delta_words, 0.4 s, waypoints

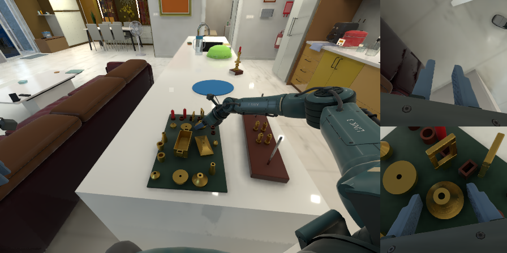R 55 461 611, -54 74 39, 59 0 81, 67. L -522 365 243, -1 100 -1, 59 0 -80, 27. Base. Head -22 38. Camera 487, 0 62 79, 100 0 0

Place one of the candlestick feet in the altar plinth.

R left 1 ccw 1 close 40 L right 0 tipaway 0 B500500500
